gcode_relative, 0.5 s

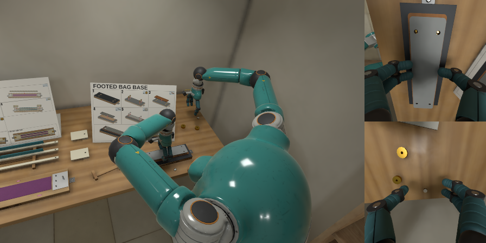R 482 -454 888, 0 -1 -100, 85 -52 1, 68, tips 0 -43 146, 12 42 146, -12 41 147. L 408 -107 839, -2 1 -100, 86 -51 -2, 44, tips 0 31 130, 12 -30 131, -12 -30 131. Base. Camera -6 478 1700, 38 -65 -66, -79 -60 14

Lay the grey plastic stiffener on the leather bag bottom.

T1 G91 G1 X0.0 Y0.0 Z0.0 A0.0 B0.0 C0.0 S68.7
T2 G91 G1 X0.2 Y-0.2 Z-3.9 A-0.1 B-0.1 C0.1 S29.6
